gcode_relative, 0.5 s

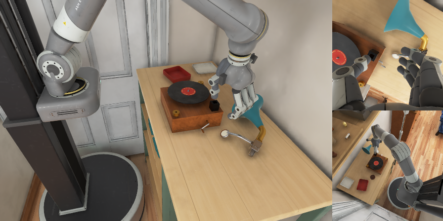R 617 -231 134, 10 15 -98, 43 -90 -9, 78, tips 0 -60 176, 30 43 178, 0 42 178, -30 41 178. Base. Camera 282 -742 550, 17 77 -62, 98 -21 1

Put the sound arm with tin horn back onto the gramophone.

G91 G1 X28.7 Y-49.4 Z-7.5 A2.8 B-2.0 C7.6 S51.3
M100 (thumb) 0.0 15.8 0.1
M100 (index) 0.0 -3.9 0.1
M100 (middle) 0.0 -1.9 0.1
M100 (ring) 0.0 -1.6 0.1
